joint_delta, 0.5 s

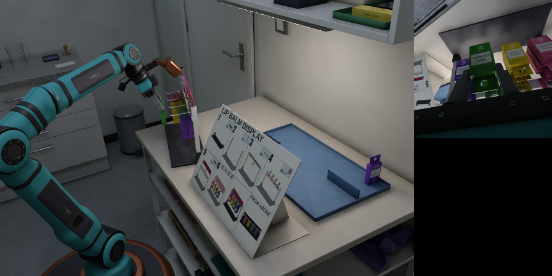R joints -28 -27 114 -20 78 54, 429 106 208, 38 -18 -91, 42 91 0, 45. Base. Camera -151 -1142 809, 46 74 -49, 82 -56 -8

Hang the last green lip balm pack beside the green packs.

R501503533499465511498
